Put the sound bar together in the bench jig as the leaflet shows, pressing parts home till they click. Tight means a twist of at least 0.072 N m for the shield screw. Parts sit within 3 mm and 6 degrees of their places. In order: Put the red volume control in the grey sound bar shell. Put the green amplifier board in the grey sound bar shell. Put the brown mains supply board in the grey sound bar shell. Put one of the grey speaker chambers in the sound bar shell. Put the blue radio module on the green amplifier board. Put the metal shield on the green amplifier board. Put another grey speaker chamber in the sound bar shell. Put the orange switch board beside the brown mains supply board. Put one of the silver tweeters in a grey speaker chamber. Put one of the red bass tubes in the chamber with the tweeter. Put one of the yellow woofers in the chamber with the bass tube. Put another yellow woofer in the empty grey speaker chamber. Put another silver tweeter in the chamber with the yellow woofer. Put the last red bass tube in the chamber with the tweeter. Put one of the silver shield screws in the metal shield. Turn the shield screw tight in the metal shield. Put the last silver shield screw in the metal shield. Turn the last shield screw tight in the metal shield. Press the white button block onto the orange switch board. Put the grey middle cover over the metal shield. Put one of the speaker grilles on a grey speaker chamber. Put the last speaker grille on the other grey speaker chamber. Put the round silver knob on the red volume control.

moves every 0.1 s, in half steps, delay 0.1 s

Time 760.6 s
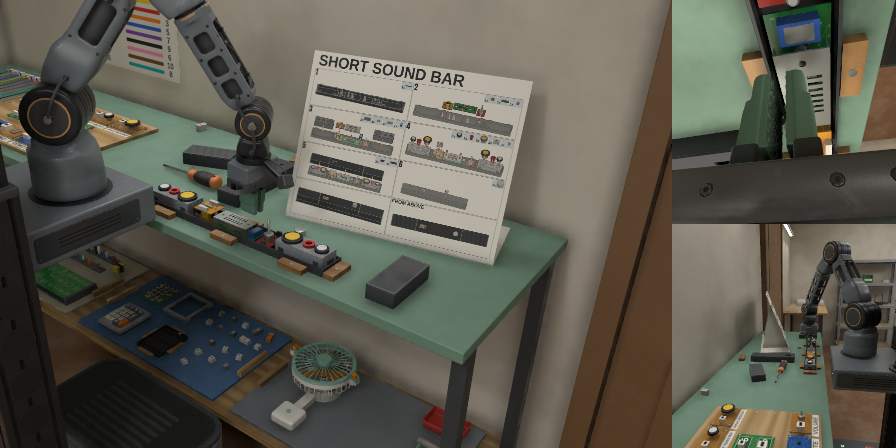C528 R463660570496600503442500418008e416540565

R477502600518496526500
R478510604521496527500
R479516593519498524500
R484516576513498520500
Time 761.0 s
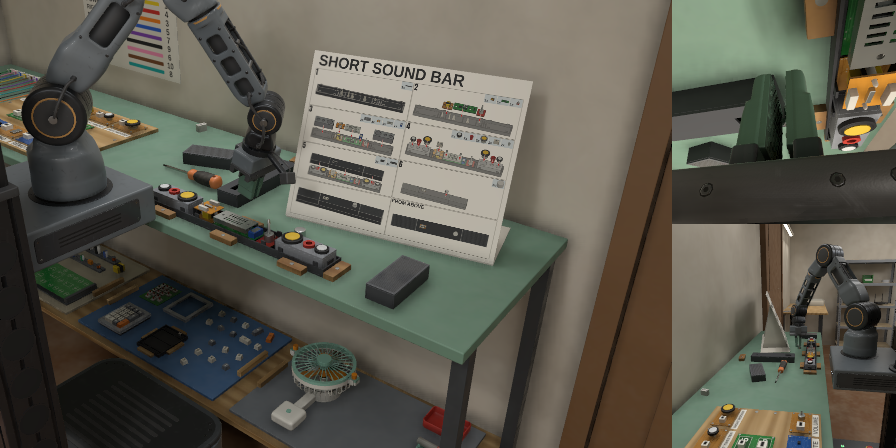C528 R458660592476596516445500417008e420544572

R488512553510498515500
R494510531506500508500
R498506514505500503500
R499504506
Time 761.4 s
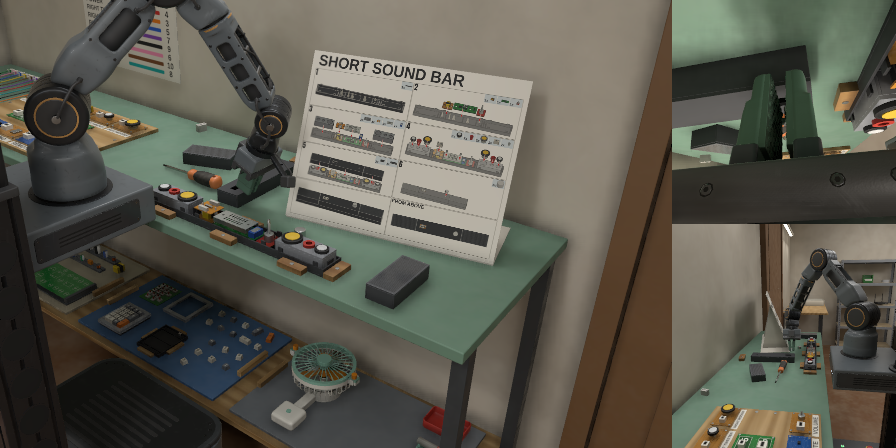C528 R455663602467592521445500416008e424548577

hold
hold
hold
R500502500
R499504498
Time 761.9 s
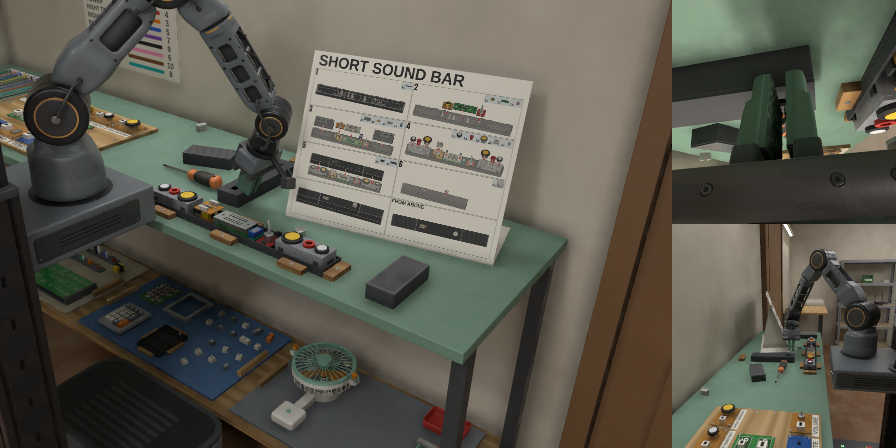C528 R455663603467592522446500416008e424548577

R497510500
R497512500
R497512500
R499510498
